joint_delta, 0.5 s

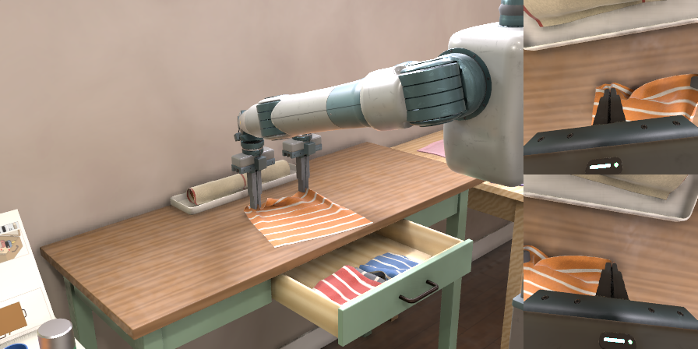R joints 76 3 -100 34 91 -73 32, 779 -91 888, -1 0 -100, -1 -100 0, 2. L joints 75 6 -94 36 85 -75 31, 782 106 889, -1 0 -100, -1 -100 0, 3. Torso joints 846. Base. Camera -589 1182 1622, 73 -59 -34, -64 -77 -4

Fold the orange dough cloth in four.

R499499499499496505502499 L499495500489499502495499 B500500500
